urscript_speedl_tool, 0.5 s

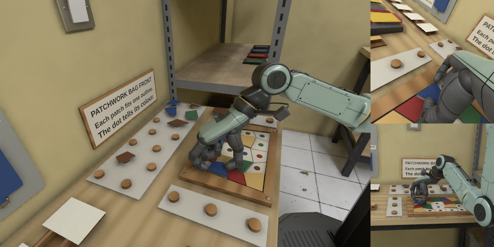R 66 379 376, -2 98 -22, -100 -2 -2, 26, tips 22 25 129, 22 87 131, 8 54 76, -13 51 67. Base. Camera 384, -2 53 85, 100 4 0

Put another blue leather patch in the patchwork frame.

speedl(in_tool([-0.001, 0.000, 0.006, 0.00, 0.00, 0.00]), a=5)
rq_move(231)
set_thumb([0.000, 0.000, 0.000])
set_index([0.000, 0.000, 0.000])
set_middle([0.000, 0.000, 0.000])
set_ring([0.000, 0.000, 0.000])
set_base([0.000, 0.000, 0.000])
